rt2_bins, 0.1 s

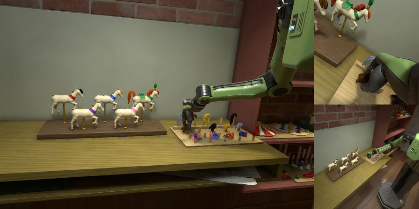R 370 -502 47, 3 -8 -100, 44 -89 8, 16, tips 15 24 124, 15 68 126, 6 43 74, -10 40 66. Base. Camera 305 553 412, 20 -95 -25, -97 -22 7

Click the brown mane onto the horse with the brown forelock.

0 128 128 128 128 128 128 223 128 129 128 127 131 128 128 128 128 128 128 128 128 128 128
